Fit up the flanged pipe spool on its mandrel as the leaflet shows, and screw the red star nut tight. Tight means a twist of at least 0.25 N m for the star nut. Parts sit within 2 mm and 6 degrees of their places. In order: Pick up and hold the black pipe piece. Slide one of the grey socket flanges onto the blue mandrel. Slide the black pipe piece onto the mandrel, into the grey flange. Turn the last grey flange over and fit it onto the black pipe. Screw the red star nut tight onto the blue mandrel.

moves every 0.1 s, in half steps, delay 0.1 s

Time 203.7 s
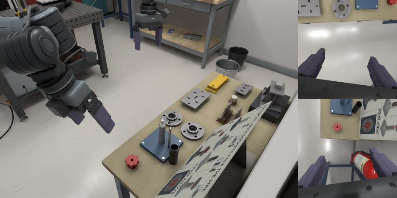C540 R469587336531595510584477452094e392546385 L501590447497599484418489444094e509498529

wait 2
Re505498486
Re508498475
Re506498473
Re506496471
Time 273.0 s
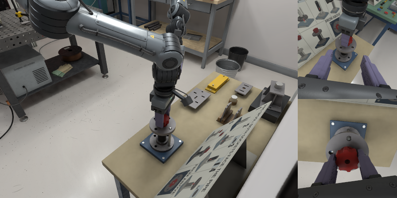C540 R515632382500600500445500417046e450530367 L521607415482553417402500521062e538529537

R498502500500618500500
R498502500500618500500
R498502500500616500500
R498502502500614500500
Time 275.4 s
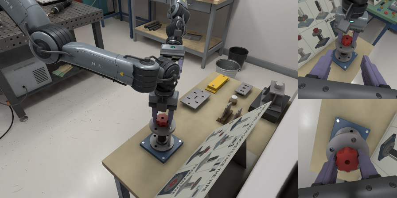C540 R515633381500600500599500489045e433558387 L521607415482553417402500521062e538529537

R500500500
hold
R500500500500498500500
R500500500500506500500
R498500500500510500500e502498498
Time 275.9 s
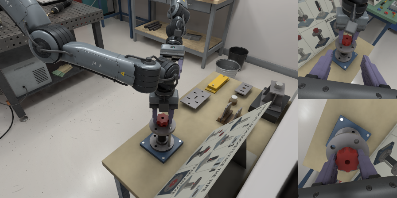C540 R515633381500600500600500495045e434557387 L521607415482553417402500521062e538529537

Re502498498
hold
hold
R500500500500506500525
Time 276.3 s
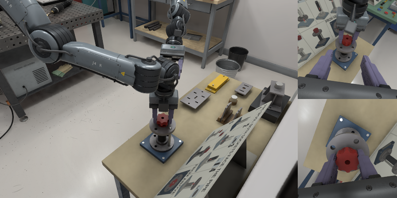C540 R515633381500600500600500493045e434557386 L522607415482553417402500521062e538529537

hold
hold
hold
hold
R500500500
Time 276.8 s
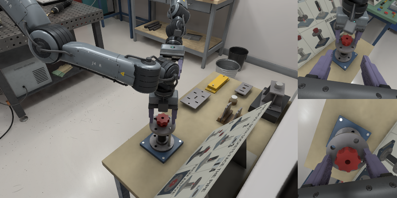C540 R514633381500600500600500491070e434557386 L521607415482553417402500521062e538529537

R500494500
R500482500
R498470502500500498500
R492460503499500494500
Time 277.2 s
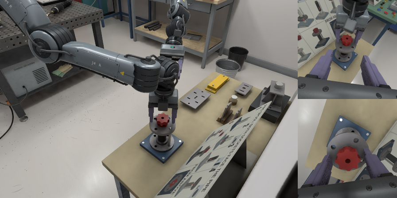C540 R514631381500600500600500490070e434558387 L521607415482553417402500521062e538529537

R482456506497500484500
R470458507494500474500
R456464506491500467500e389550512
R447470509490500459500e347542475
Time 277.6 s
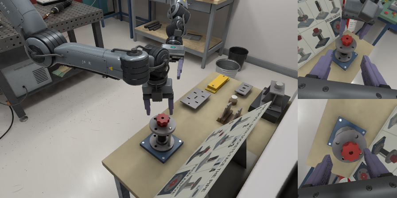C540 R511621382512599498599488490070e424564392 L522607415482553417402500521062e538529537

R443474513490500455500e327516431
R445476517490498457500e335486406
R451478518492498459500e358460394
R453480516494498458500e385444398
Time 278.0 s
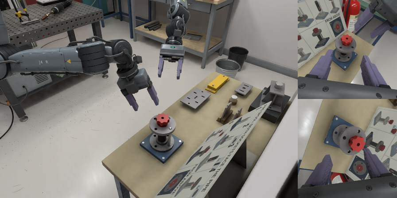C540 R499615384542590489590457493070e390568380 L521607415482553417402500521062e538528537

R453482512493498460500e405444422
R455482510493500464500e423460467
R464484507494500472500e436480500
R474488502494500480500
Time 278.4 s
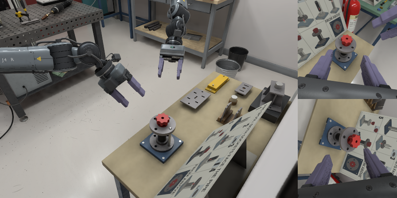C540 R489610387566574486574433496070e368558365 L521606415482553417402500521062e538529537

R488496499497500488500
hold
hold
hold
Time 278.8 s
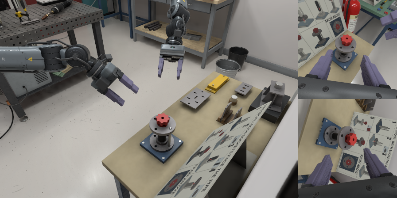C540 R486609388573567484568426498070e363556366 L521607415482553417402500521062e538529537

hold
hold
hold
hold
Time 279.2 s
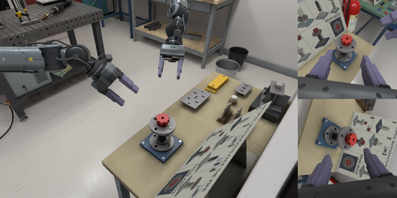C540 R486609388573567484568426498070e363557366 L521607415482553417402500521062e538529537

hold
hold
hold
hold
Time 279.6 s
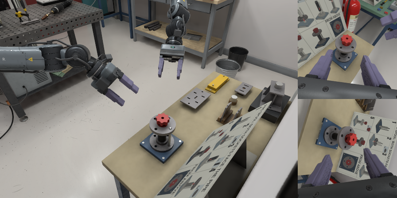C540 R486609388572567484568426498070e363557366 L521607415482553417402500521062e538529537

done
